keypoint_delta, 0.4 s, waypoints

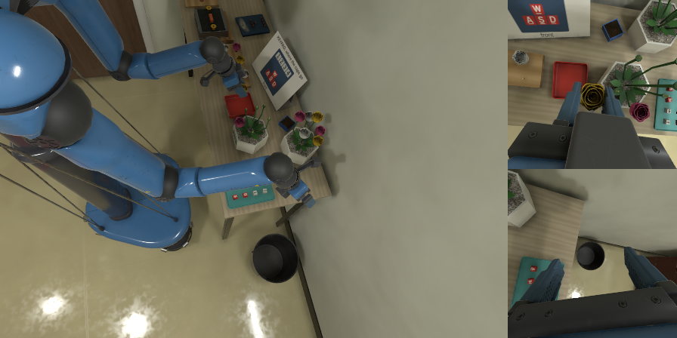R 263 823 268, 50 86 1, 54 -30 -79, 94. L 74 850 668, 48 87 9, 18 0 -98, 35. Base. Camera 1856, 13 92 38, 99 -14 0

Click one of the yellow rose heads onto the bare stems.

R500500500 L522513451497499509501500489 B500500500
